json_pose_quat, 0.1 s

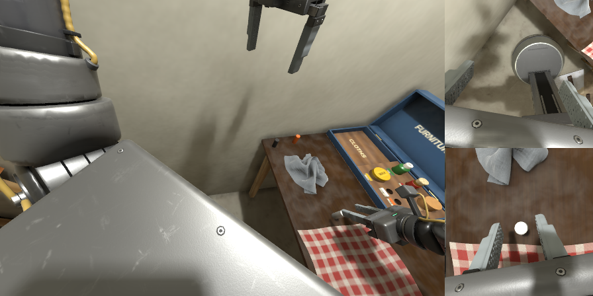R 432 -238 94, 31 40 -86, 79 -61 0, 43. L 440 149 452, 0 0 -100, -34 -94 0, 110. Head 35 55. Camera 109 41 590, 47 33 -82, 57 -82 0
{"right": {"position": [0.432, -0.238, 0.094], "rotation": [0.115, -0.866, -0.427, -0.233], "gripper": 0.043}, "left": {"position": [0.440, 0.149, 0.452], "rotation": [0.001, -0.985, 0.172, 0.000], "gripper": 0.110}, "head": [0.610, 0.960]}

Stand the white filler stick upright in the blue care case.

{"right": {"position": [0.432, -0.238, 0.077], "rotation": [0.115, -0.866, -0.426, -0.233]}, "left": {"rotation": [0.000, -0.985, 0.172, 0.000]}}
